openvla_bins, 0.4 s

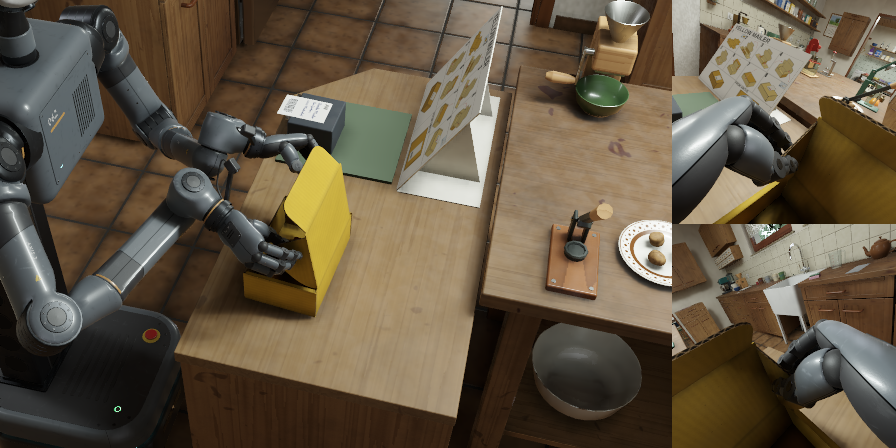R -84 53 1639, 80 30 51, 23 64 -74, 0, tips 18 40 123, 25 59 126, 6 55 124, -13 52 120. L -33 -96 1786, 62 78 4, -68 56 -47, 0, tips 18 -37 124, 24 -56 125, 6 -51 124, -13 -47 120. Base. Camera 2179, 4 -70 -72

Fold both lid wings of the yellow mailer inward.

110 139 146 120 147 108 0 127 127 128 128 127 128 128 128 128 128 128 128 110 139 146 120 148 108 0 128 128 128 128 128 128 128 128 128 128 128 128 128 128 128
